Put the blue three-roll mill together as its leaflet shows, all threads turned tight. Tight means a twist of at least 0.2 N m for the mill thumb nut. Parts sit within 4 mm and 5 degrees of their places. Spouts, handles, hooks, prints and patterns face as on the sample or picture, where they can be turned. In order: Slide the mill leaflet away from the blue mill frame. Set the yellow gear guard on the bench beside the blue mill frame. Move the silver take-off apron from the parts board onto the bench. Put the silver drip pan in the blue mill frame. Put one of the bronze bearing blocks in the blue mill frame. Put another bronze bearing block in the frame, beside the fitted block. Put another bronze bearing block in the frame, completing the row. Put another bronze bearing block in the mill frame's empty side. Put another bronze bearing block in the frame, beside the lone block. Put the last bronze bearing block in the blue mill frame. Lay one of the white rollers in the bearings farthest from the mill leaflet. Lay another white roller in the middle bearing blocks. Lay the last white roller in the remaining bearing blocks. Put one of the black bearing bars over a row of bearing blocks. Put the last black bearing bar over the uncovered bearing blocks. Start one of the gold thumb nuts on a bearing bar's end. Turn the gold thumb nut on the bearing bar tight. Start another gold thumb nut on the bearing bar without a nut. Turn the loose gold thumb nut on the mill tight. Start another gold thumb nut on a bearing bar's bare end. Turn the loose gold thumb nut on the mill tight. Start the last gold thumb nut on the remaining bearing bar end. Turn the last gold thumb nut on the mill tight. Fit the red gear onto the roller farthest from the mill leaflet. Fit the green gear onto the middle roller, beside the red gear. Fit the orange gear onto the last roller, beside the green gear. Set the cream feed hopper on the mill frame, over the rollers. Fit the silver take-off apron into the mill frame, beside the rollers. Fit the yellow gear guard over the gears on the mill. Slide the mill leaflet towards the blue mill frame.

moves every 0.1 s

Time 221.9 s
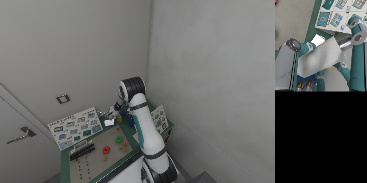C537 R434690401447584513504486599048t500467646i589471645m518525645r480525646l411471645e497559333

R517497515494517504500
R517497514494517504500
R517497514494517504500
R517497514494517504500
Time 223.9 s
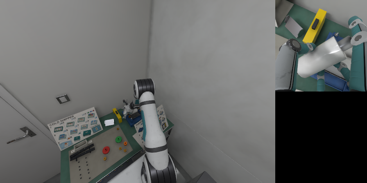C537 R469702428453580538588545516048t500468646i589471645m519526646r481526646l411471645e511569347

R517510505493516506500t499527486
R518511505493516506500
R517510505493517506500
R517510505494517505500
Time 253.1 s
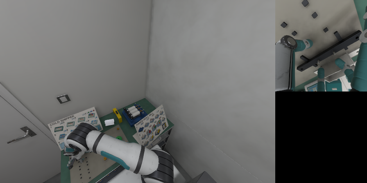C537 R374744331487597520447476582070t500457646i612464629m526535647r475535647l387463629e443603302

R500498502499500500500t500503500m497497500r502497500
R498497505497500499500t500506500m495494500r504494500
R495497509494500497500t500509500m494492500r506492500
R494497512492501495500t500511500m493491500r507491500
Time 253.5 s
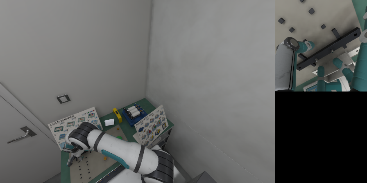C537 R372744334491599514447483583055t500465646i612464629m521529647r479529647l387463629e443605304

R494496512492500495500t500511500m493490500r507491500
R495496510494500497500t500502499m498497499r502498499
R497497505496500498500t500506498i497501503m496494498r504494498l504501503
Rt500502500i501500500m499498500r502498500l499500500
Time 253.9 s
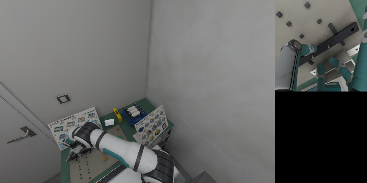C537 R369743337496600506446493584039t500473645i611464630m516522646r484522646l389464631e443611308

R501498500t500500501m499499500r501499500
Rt500504498i498501502m497496498r503496498l501501501
Rt500501500i500500499m500499500r500499500l499500499
Rt500502500i501499499m499499500r501499500l500500501
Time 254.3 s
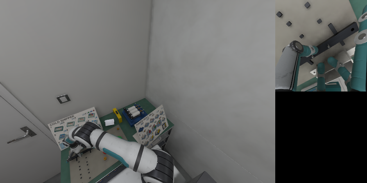C537 R369743337496600506447493584033t500475645i610465632m514519645r486520645l388464630e443611308

Rt500505499i500500499m498497499r502496499l503501503
Rt500500501i503499497m500501501r500500501l499500500
R501499500t500501500m499499500r501499500l501500500
R501502500t500497502m502502502r499502502l496499496
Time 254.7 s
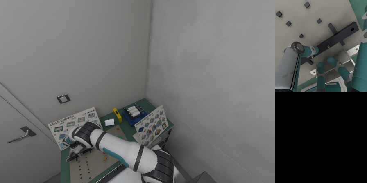C537 R369743337496600506447493584031t500476646i612464630m514519646r486519646l391465632e443611309

R502505500r499502501
R502509500l496499496
R501513500m500501500
R501513500
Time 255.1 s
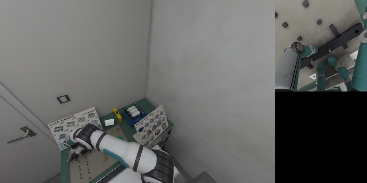C537 R369748338496600506447493584034t500475647i612464630m515520647r485521647l390465632e443615309

R501510500
R502506499
R502503499
hold
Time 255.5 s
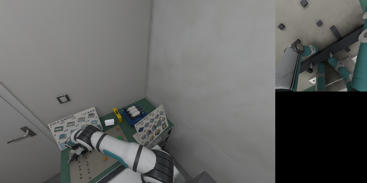C537 R369751337496600506447493584035t500475647i612464630m515521647r485521647l390465632e442618309

R501499500
Rt500502500m499498500r501498500
Rt500505500m497496500r503495500
Rt500505500m497496500
Rt500505500m497496500r504495500
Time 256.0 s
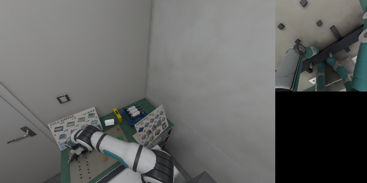C537 R369751338496600506447493584026t500479647i612464630m512517647r487517647l390465632e442618309

Rt500505500m497495500r503496500
Rt500503498m499498498r502498498l497499497
Rt500508495i496501504m497495496r504495496l499499499
Rt500512493i494502505m495493495r506492494l503501502
Rl505501504
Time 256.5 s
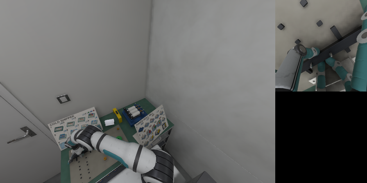C537 R369751337496600506447493584021t500481646i611464631m511515646r490515646l391465633e442619309

Rt500511494i494502505m495492496r504491495l507502505
Rt500511494i494502505m495491495r505490495l504501503
R501496500i494502505l502501502
R501495500i494502504
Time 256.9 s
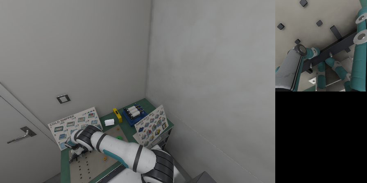C537 R369751338496600506447493584020t500482646i603467638m510515646r490515646l401468641e443618309

R501491499t500512494i495502503r504491495
R502486499
R501483500i495502503m496492496l501500500
R501481500i494502503r504491495
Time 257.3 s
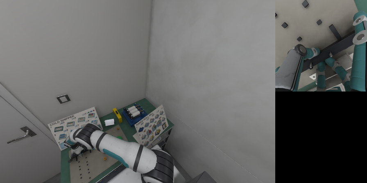C537 R369746337496600506447493584020t500481646i597469641m510515646r490514646l400468640e443614309

R502484500l502501501
R502488500i496501502l505501503
Ri496501502l505502503
R500496500
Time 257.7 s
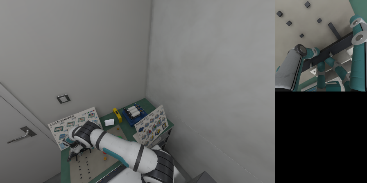C537 R369742338496600506447493584020t500481646i591470644m510515646r490514646l404469642e443610309

hold
Rm497491496r503491495l503501501
B500499500
B500490500
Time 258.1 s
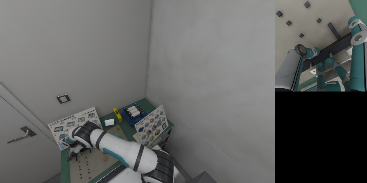C537 R369742338496600506447493584020t500481646i589471645m510514646r490514646l408470644e443610309

Rt500513493l503501501 B499476500
B499464501
B499461501
B500468500
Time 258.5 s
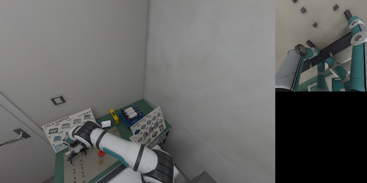C537 R370742338496600506447493584020t500481646i589471645m510514646r490514646l411471645e443610309

B500484500
R497500496
hold
hold
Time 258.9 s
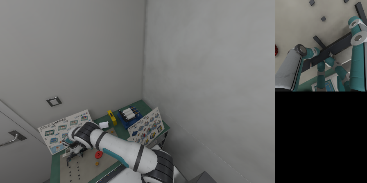C537 R369742337496600506446493584020t500481646i589471645m510514646r490514646l411471645e443611308

hold
hold
hold
Rr502491496
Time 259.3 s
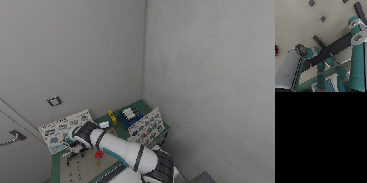C537 R369742337496600506447493584020t500481646i589471645m510514646r490514646l411471645e443610308

hold
hold
R506494504500498500500
R512488509500496500500m498491495
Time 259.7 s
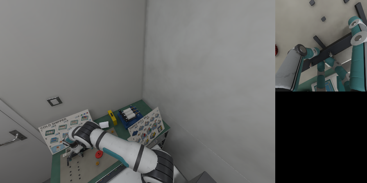C537 R370742338496600506446493584020t500481646i589471645m510514646r489514646l411471645e444609309

R520480517500492500500
R528474524500489500500
R533470529500487500500
R535468530500486499500
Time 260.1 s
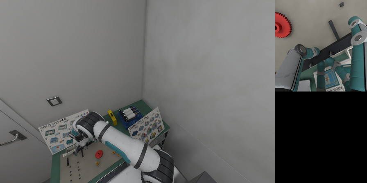C537 R381732348495600505433492574020t500481646i589471645m510514645r489514646l411471645e449596315

R534468531500485499500
R534469531500485499500
R536471532500486499500
R537475533500486499500
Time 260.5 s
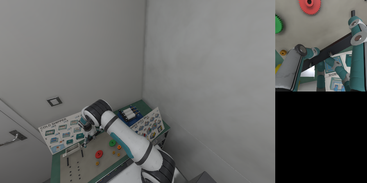C537 R396719362495600504418493557020t500481646i589471645m510514645r489514646l411471645e459583321

R538483534500486500500
R539491535500486500500
R540496536500485499500
R541497537500485499500
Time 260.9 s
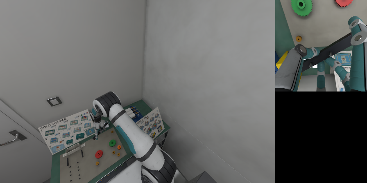C537 R412715378494600503407493537020t500481646i589471645m510514645r489514646l411471645e469578330

R542498537500486499500
R541498537500486499500t500514492m499491496r502491496
R541498536500486500500
R541498536500486500500
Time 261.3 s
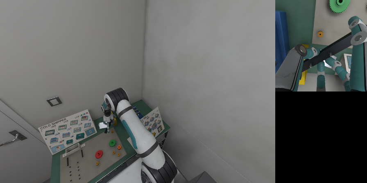C537 R430715395494600501402494516020t500481646i589471645m510514645r489514646l411471645e478579339

R541498537500485499500
R541498538501485499500
R541498537501486500500
R541498536500486500500
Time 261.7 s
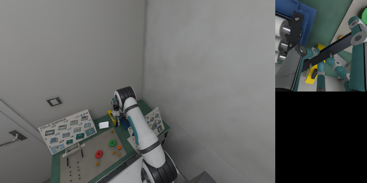C537 R447715412494600500400494494020t500481646i589471645m510514645r489514646l411471645e487582347

R541498536500485499500
R541500537500485499500
R541501537500486499500
R541502536500486500500
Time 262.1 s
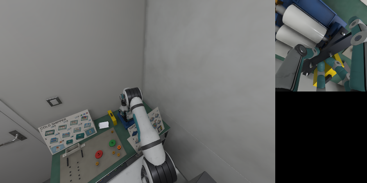C537 R465715429496600498404495471020t500481646i589471645m510514645r489514646l411471645e496589355

R540502536500486500500
R540503536500486499500
R538503534501487499500
R534502530501488500500
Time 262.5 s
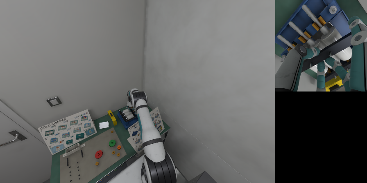C537 R482718445497600496413495452020t500481646i589471645m510514645r489514646l411471645e505602362

R525500522500491500500
R515500513500494500500
R507499505
hold
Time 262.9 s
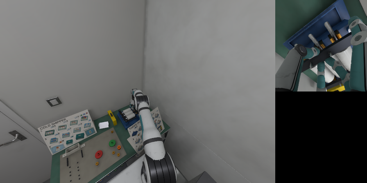C537 R490719452497600495418495443020t500481646i589471645m510514645r489514646l411471645e509611364

R499497499501500499500
Rm499492497r501490496
hold
hold
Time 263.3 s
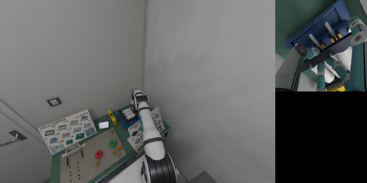C537 R490719452498600496418496443020t500481646i589471645m510514646r489514646l411471645e509611364

hold
hold
R500497498
hold
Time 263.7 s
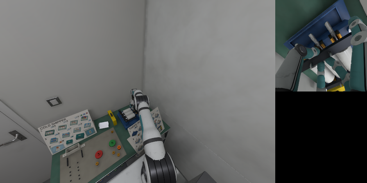C537 R490719452498600496418496443020t500481646i589471645m510514646r489514646l411471645e509611364

hold
hold
R500499498500500501500
R500501498
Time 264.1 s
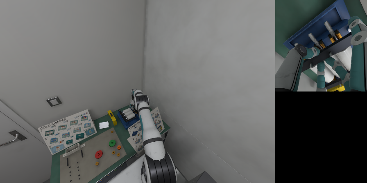C537 R490719452497600496418495443020t500481646i589471645m510514646r489514646l411471645e509610364

R501504498500500501500
R501507498500500502500
R501508498
R500509498
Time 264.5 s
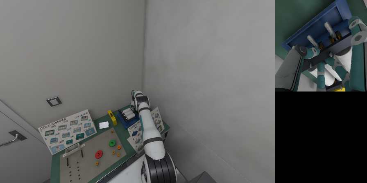C537 R490723452495600496418493443020t500481646i589471645m510514646r489514646l411471645e509613365

R500508498
R500506498
R500503499
hold
